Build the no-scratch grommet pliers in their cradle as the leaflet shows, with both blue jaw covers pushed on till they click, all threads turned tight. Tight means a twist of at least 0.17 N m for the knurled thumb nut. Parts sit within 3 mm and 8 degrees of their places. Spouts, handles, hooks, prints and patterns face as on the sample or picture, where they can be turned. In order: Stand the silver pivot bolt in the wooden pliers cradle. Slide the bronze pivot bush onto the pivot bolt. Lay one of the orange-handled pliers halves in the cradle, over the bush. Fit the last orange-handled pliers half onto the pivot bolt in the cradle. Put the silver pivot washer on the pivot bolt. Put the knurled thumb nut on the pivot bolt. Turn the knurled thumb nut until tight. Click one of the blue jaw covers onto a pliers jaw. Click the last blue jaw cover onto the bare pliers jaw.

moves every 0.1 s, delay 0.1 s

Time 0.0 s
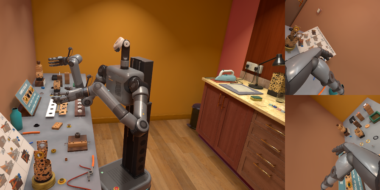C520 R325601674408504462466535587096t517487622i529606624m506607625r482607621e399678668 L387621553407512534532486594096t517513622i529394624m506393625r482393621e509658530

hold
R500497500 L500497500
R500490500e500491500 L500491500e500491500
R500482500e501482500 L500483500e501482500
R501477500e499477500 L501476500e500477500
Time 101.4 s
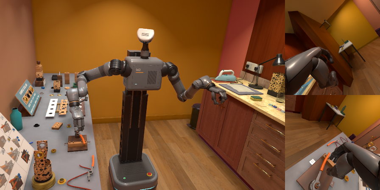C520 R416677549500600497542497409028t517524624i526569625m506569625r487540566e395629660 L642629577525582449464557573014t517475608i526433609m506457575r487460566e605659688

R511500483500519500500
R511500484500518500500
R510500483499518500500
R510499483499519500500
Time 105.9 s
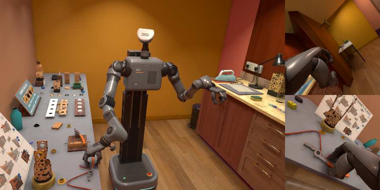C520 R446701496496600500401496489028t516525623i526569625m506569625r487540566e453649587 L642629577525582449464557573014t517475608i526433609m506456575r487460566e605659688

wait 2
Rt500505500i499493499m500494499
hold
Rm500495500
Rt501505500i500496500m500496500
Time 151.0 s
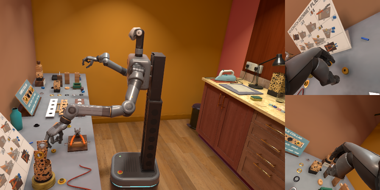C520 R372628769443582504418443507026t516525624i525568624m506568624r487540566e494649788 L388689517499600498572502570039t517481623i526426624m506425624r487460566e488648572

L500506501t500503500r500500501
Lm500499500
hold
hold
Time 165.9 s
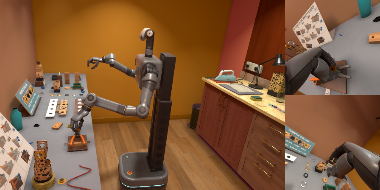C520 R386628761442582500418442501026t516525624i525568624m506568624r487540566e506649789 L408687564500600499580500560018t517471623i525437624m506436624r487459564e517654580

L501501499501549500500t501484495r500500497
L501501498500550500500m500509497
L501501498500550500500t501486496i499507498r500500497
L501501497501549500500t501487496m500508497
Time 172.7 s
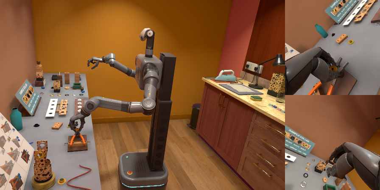C520 R387628761442582500418442501026t516525624i525568624m506568624r487540566e506649789 L409687564500600499596500471018t517471623i525436624m506435624r487458557e520636564

L499502499501549499500t501483495
R499501500 L499501499501550499500i499508498
L500501499501550499500
L500501499500550499500
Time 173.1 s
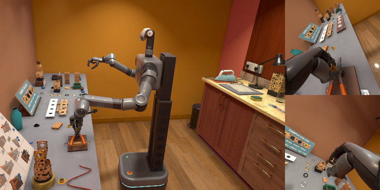C520 R387628761442582500418442501026t516525624i525568624m506568624r487540566e506649789 L409687563499600500551500414018t517470623i525436624m506436624r486457556e502632565

L499501499500550499500
R499500500 L499501499500550499500
L500501499499549499500
L500500500499539498500t500485496
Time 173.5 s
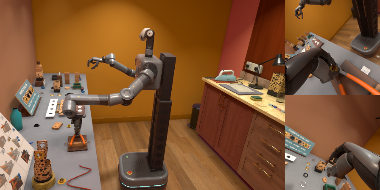C520 R386628762442582500418442501026t516525624i525568624m506568624r487540566e506649789 L409687563498600500480500402018t518470623i525436624m506435624r486457556e479625574

L500500500499526498500
L500500500499513499500
hold
L500500500499501499500t500487496i500507498m500507498
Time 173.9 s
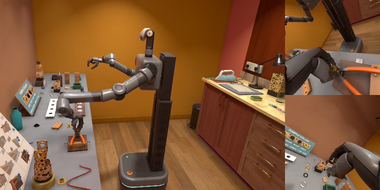C520 R386628761442582500418442501026t516525624i525568624m506568624r487540566e506649789 L409687562499600500457500410018t517470623i525436624m506435624r486457556e472622579

Lt500489497i500505499m500506498
Lt500492498i500504499m500505499
Lt500494499i500503500m500504499
L500500500500498500500t500498500i500501500m500501500
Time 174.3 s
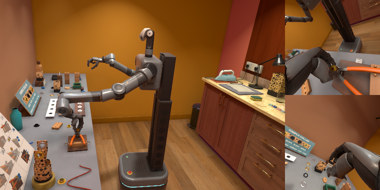C520 R386628761442582500418442501026t516525624i525568624m506568624r487540566e506649789 L409687562500600500457500410019t517471623i525435625m506435625r486457556e471622579

L500500500500493500500t500501500i500500499m500500499
L500501500500476500500i500499500m500499500
L500502500500459500500t500501500i500498500m500498500
L501501500500450500500t500502500i500497500m500497500e555519469
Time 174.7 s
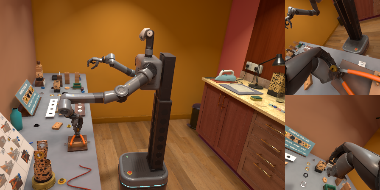C520 R386628762443582500418443501026t516525624i525568624m506568624r487540566e506649789 L408687563500600499481499402022t517472623i525434624m506434625r486457556e476624576

L501500501500448501500t500505500i500495500m500495500r500501502
L500500501501448501500t500505500i500495500r500501505
L500500502501448501500r500503507
L500499501500449501500i500499500r500502507
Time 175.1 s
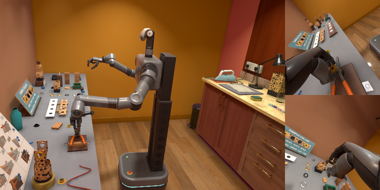C520 R386628761442582500418442501026t516525624i525568624m506568624r487540566e506649789 L409688563501600499563499422032t517477624i526428625m506429625r487459561e506633564

R500500500 L500500501500449501500r500501505
L499500501500449501500r500500503
L499500502500450501500r500500502
L499499502500450502500t500501500
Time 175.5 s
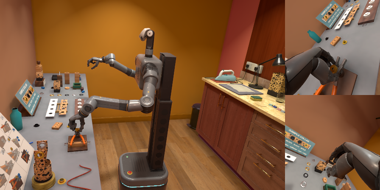C520 R386628761442582500418442501026t516525624i525568624m506568624r487540566e506649789 L409687564501600500599498486033t516478624i526428625m506428625r487460566e520636564

L499500502500449502500
L499500501500449501500
L499500500499449500500
L499500500499448500500
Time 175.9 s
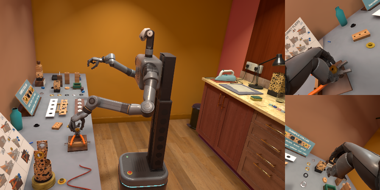C520 R386628761442582500418442501026t516525624i525568624m506568624r487540566e506649789 L408687564500600501587500550034t516478624i526428625m506428625r487460566e521645570

L499500500499448500500
L499500500499448499500
L499500500499450499500
L500500501499460499500
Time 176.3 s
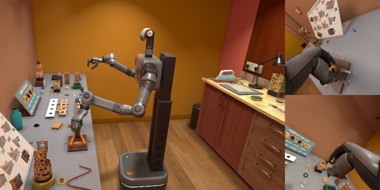C520 R386628761442582500418442501026t516525624i525568624m506568624r487540566e506649789 L408687563499600501518500598034t516479624i526428625m506428625r487460566e502656586

L500499501499473499500
L500499500499486499500
L501500500500495500500
L501500500500499500500
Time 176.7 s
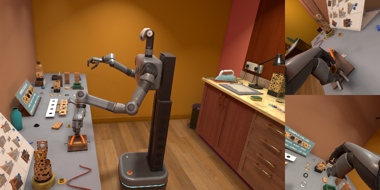C520 R386628761442582500418442501026t516525624i525568624m506568624r487540566e506649789 L408687563500600500492500600034t516479624i526428625m506428625r487460566e495656591

L500500500
hold
hold
hold
Lt500495500i500505500m500505500
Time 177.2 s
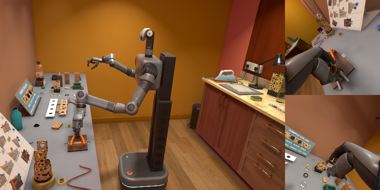C520 R386628761442582500418443501026t516525624i525568624m506568624r487540566e506649789 L408687563500600500492500600034t516479624i526428625m506428625r487460566e495656591

hold
Lt500495500i500505500m500505500
Lt500496500i500505500m500505500
Lt500496500
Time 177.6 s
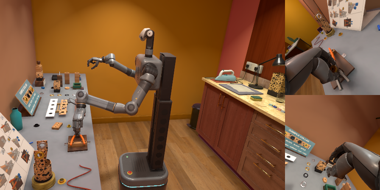C520 R386628761442582500418442501026t516525624i525568624m506568624r487540566e506649789 L408687563500600500492500600023t516473624i525434625m506434625r487460566e495656591

Lt501491498i500504499m500505498r500500499
Lt502480494i499509497m500509496r500500497
Lt503477492i499511496m500510495
L500500500500504500500t502481494i499509497m500509496r500500497
L501500500500511500500i499510497m500510496r500500497
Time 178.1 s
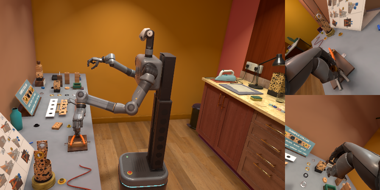C520 R386628761443582500418443501026t516525624i525568624m506568624r487540566e506649789 L408687563500600500493500600019t517471623i525436624m506435624r487460564e495656591

L501500500500522500500t502483495r500500497e521499483
L501501500500536500500t501484495i499509498m500509497r500500497
L501501500500546500500t501485496i499508498m500508497r500500497
L501501501501549500500t501486496m500507498e539487470
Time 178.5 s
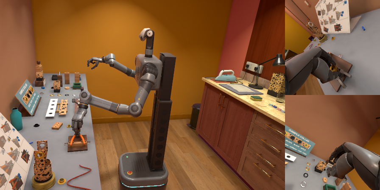C520 R386628761442582500418442501026t516525624i525568624m506568624r487540566e506649789 L408687564500600499534500594019t517471623i525436625m506436624r487460560e508654582

L501502500501550500500t501487497i499507498r500499498
L501502500500550500500t501488497
L501502500500549500500i500506498m500506498r500499499
L501502499501550500500t501489497r500499499
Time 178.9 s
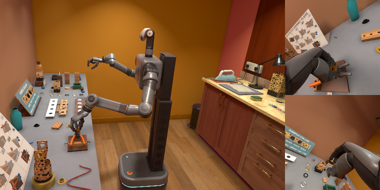C520 R386628761442582500418442501026t516525624i525568624m506568624r487540566e506649789 L409687564501600499589500546019t517472623i525436625m506436625r487459558e521645570

L501502499501550500500r500499499
L500502499501548500500r500499499
L500502498501547499500t501487497r500499499
L500502498501548499500i500506499m500506498
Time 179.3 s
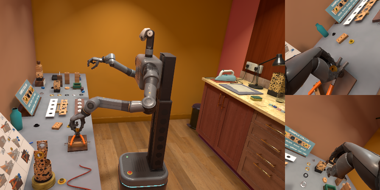C520 R387628761442582500418442501026t516525624i525568624m506568624r487540566e506649789 L409687564500600499597499474020t517472623i525436624m506436624r487458557e519632562

L500502498501550500500t501486496i499507499
L500502499501550500500
L500502499501550499500t501487497
L500502499500550499500t500489497i500507498
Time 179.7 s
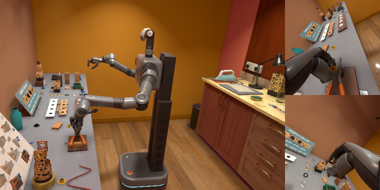C520 R387628761442582500418442501026t516525624i525568624m506568624r487540566e506649789 L409687563499600499555500416019t517471623i525435625m506436624r486457556e501630564

L499502499500551499500t500490497i500506498m500505498
L499501499500551499500
L499501499500546499500t500490498
L500500499500534499500t500488497i500507498m500506498
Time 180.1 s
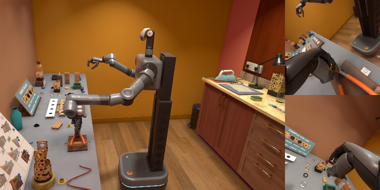C520 R386628762442582500418442501026t516525624i525568624m506568624r487540566e506649789 L409687563499600500483500401020t517472623i525435625m506436624r486457556e478624574

L500500499499522499500t500486496i499508498m500507498
L500500500499511499500
hold
Lt501487497i500507498
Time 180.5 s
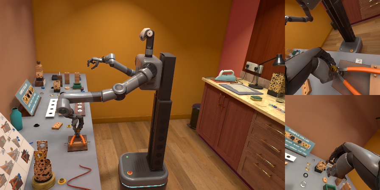C520 R386628761442582500418442501026t516525624i525568624m506568624r487540566e506649789 L409687562499600500457500410019t516471623i525436625m506436625r486457556e472622578

hold
L500500500500499500500t501493499i500504499m500504499
L500500500500497500500t500499500i500501500m500501500
L500500500500489500500t500501500i500499500m500499500
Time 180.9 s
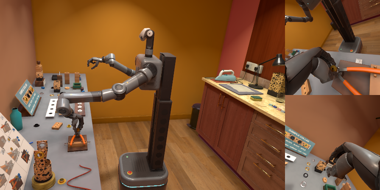C520 R386628761442582500418442501026t516525624i525568624m506568624r487540566e506649789 L409687563500600500459500409021t516472624i525435625m506435625r486457556e472622578

L500501500500470500500i500498500m500498500
L500502500500455500500t500501500i500497500m500498500
L501501500500450500500t500502500i500497500m500497500e554516470
L501499501500448501500t500505500i501495500m500494500r500501503
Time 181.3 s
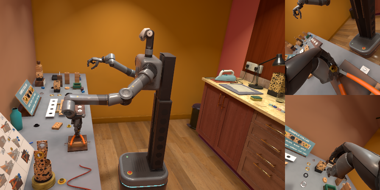C520 R386628761443582500418443501026t516525624i525568624m506568624r487540566e506649789 L409688563501600499515499401025t516474624i525432625m506433625r486457556e490628568

L500499502501448501500i500495500r500501505
L500499502501449501500t501503500i500497500m500497500r500501505
L500500501500450501500r500501506
L499501502500451501500r500501505e540504494
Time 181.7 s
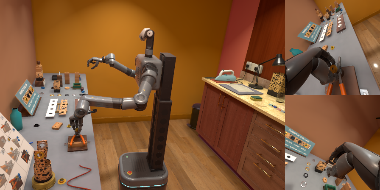C520 R386628761442582500418442501026t516525624i525568624m506568624r487540566e506649789 L409688563501600499579498439034t517478624i526428625m506428625r487459562e512631562

L499500502500451501500r500501504e532515504
L499499501500450502500
L499500501500450502500r500500501e514530517
L499500501500449501500r500500501
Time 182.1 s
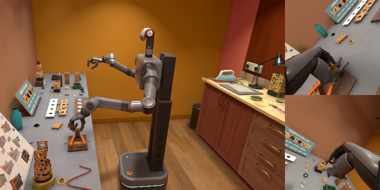C520 R386628761443582500418443501026t516525624i525568624m506568624r487540566e506649789 L409688564500600500600500508034t517478624i526428625m506428625r487460566e522640566

L499500500499448500500
L499500500499448500500
L499500500499448500500
L499500500499448500500
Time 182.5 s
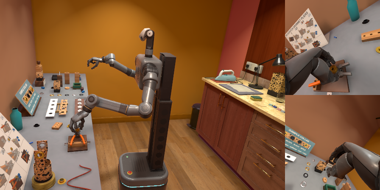C520 R386628761442582500418442501026t516525624i525568624m506568624r487540566e506649789 L408688564500600501565499576034t517478624i526428625m506428625r487460567e515652578

L499500500499449500500
L499500501499452499500e458506529
L499500501499462499500
L500499500499475499500
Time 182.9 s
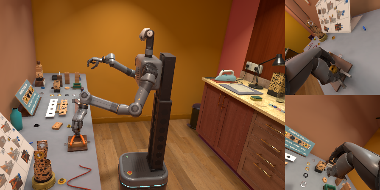C520 R386628761443582500418443501026t516525624i525568624m506568624r487540566e506649789 L408687563499600500503500600034t517478624i526428625m506428625r487460567e498656589

L501500500500488499500
hold
hold
hold
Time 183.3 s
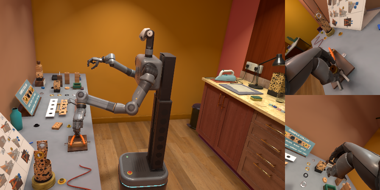C520 R386628761442582500418442501026t516525624i525568624m506568624r487540566e506649789 L408688563500600500492500600034t517478624i526428625m506428625r487460567e495656591

Lt500496500i500504500m500505500
Lt500495500i499505500m500506500
L500499500t500495500i499506500m500506500
Lt500495500i499506500m500505499
Lt500500499i500501500m500502499
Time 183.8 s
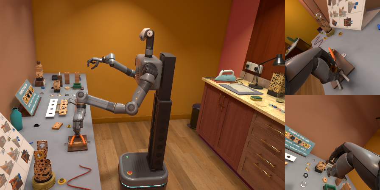C520 R386628761442582500418442501026t516525624i525568624m506568624r487540566e506649789 L408687563500600500492500600024t517473624i525433625m506433625r487460567e495656591

Lt500493498i500503499m500505498r500500499
Lt501486496i500506498m500508497r500500497
Lt501485496i499507498
L500500500500501500500m500508497r500500497
L500499500500508500500t502486496i499508498m500509497r500500497
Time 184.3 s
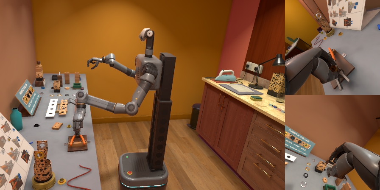C520 R386628761442582500418442501026t516525624i525568624m506568624r487540566e506649789 L408687563500600500493500600019t517471623i525436624m506435625r487460564e495656591

L499499500500518500500r500500497
L500500500500532500500r500500497
L500500501500544501500t501486496i500506498m500508497r500500497e538494471
L501500501500549501500
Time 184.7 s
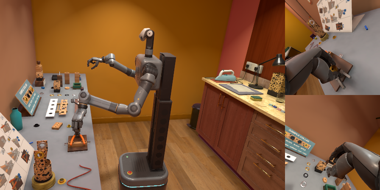C520 R386628761443582500418443501026t516525624i525568624m506568624r487540566e506649789 L408687563501600500529500596019t517471623i525436624m506436625r487460560e507655583

L501501501500549500500r500499498
L500501500500549500500
L499501501501550500500
L500500501501550500500t501485496i499507498r500499499e515468471
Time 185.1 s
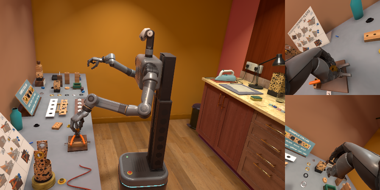C520 R386628761442582500418442501026t516525624i525568624m506568624r487540566e506649789 L408688564501600499586500551019t517471623i525436624m506436625r487459558e520647572

R500500500 L500501500500549500500
L500501499500548500500
L500501499501548500500e485476487
L500501499501548500500
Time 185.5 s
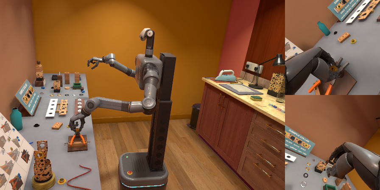C520 R387628761442582500418442501026t516525624i525568624m506568624r487540566e506649789 L409688564501600499598499480018t517471623i525436624m506436625r487458557e519633562

L499501499501549500500
L500501499501550499500t501486496i500506498r500499499
L500500499501550499500
L499501499500550499500
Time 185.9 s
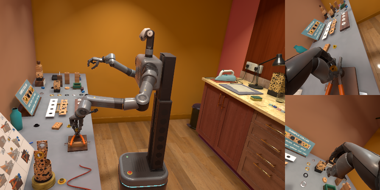C520 R387628761442582500418442501026t516525624i525568624m506568624r487540566e506649789 L409688563500600499559500419018t517471623i525436624m506436625r486457557e503630564

R499500500 L499501500500550499500
L500500500500551499500
L500500500499549498500
L500500500499538498500
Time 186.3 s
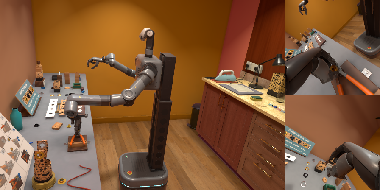C520 R386628761442582500418442501026t516525624i525568624m506568624r487540566e506649789 L409688563498600500489500401018t518471623i525436624m506436625r486457556e479625573

L500499500499526499500
L501499500499514499500
Lt500485496i499507498
hold
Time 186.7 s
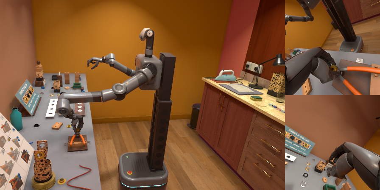C520 R386628761442582500418442501026t516525624i525568624m506568624r487540566e506649789 L409688563499600500457500410019t518471623i525436624m506436625r486457556e472622578

hold
L500499500500498499500t500489497i500505499m500506498
L500499500500493500500t500496499i500502499m500502499
L500500500499476500500t500501500i500499500m500499500
